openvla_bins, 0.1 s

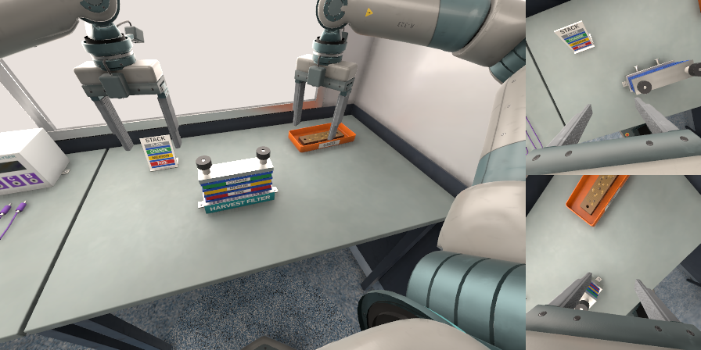R 140 -132 564, 0 73 68, 75 45 -49, 100. L -254 -75 472, 0 73 69, 100 -6 6, 100. Base. Head -26 43. Camera 520, 0 -73 -69

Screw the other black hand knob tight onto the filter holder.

done
